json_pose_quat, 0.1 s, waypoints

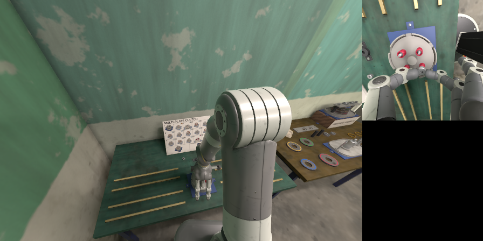R 394 51 97, 0 0 -100, -100 -5 0, 13, tips 0 -21 159, 30 94 176, 0 15 161, -30 94 176. Base. Camera 26 159 864, 78 2 -63, 3 -100 0
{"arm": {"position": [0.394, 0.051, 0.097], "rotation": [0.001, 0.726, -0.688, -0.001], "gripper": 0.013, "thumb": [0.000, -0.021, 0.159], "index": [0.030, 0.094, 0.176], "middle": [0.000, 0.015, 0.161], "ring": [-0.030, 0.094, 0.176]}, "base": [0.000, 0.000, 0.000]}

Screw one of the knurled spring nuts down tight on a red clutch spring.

{"arm": {"position": [0.394, 0.051, 0.098], "rotation": [0.001, 0.828, -0.561, -0.001], "gripper": 0.021, "thumb": [0.000, -0.025, 0.158], "index": [0.030, 0.097, 0.175], "middle": [0.000, 0.021, 0.161], "ring": [-0.030, 0.097, 0.175]}}
